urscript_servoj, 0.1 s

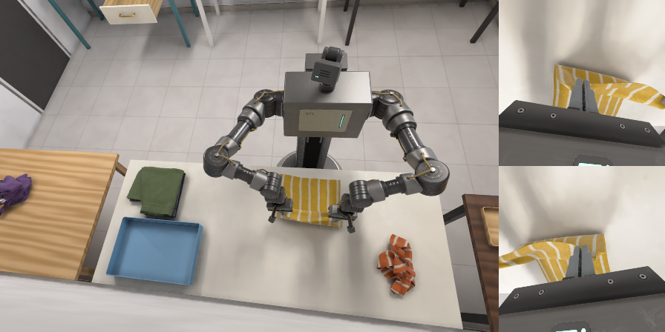R joints 103 30 -107 114 -65 2 -4, 499 -157 971, 9 17 -98, -3 -99 -17, 2. L joints 103 18 -107 105 -63 3 -3, 514 76 970, 9 -18 -98, -2 -98 17, 2. Torso joints 753. Base. Camera 859 -123 2270, -41 -16 -90, -11 99 -12
servoj([1.7979, 0.5225, -1.8760, 1.9865, -1.1396, 0.0326, -0.0785]) # right
rq_move(250) # right
servoj([1.7897, 0.3084, -1.8743, 1.8367, -1.1073, 0.0605, -0.0489]) # left
rq_move(250) # left
set_torso([0.753])
set_base([0.000, 0.000, 0.0000])

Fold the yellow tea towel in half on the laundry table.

servoj([1.7896, 0.5229, -1.8783, 1.9809, -1.1355, 0.0275, -0.0851]) # right
rq_move(255) # right
servoj([1.7817, 0.3090, -1.8720, 1.8353, -1.1085, 0.0554, -0.0512]) # left
rq_move(255) # left
set_torso([0.777])
set_base([0.000, 0.000, 0.0002])
